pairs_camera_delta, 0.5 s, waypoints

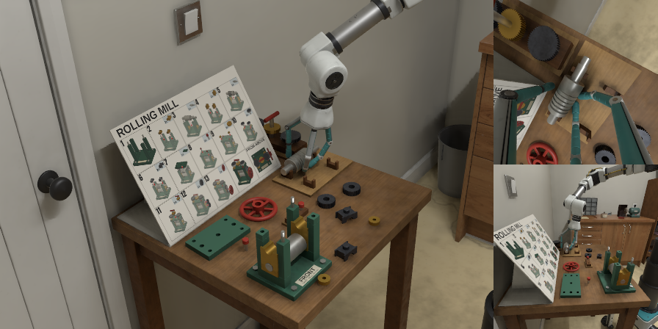R 157 1 1741, -12 75 65, 75 49 -44, 39, tips 0 -55 200, 10 6 200, -10 6 199. Base. Camera 972, -6 -84 -54

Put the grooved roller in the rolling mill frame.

position x=+0 y=+0 z=+0 grip=-29 thumb thumb_x=+0 thumb_y=+33 thumb_z=-2 index index_x=-18 index_y=-12 index_z=-9 middle middle_x=+18 middle_y=-12 middle_z=-8 | base forward=+0 left=+0 turn_left=+0.0
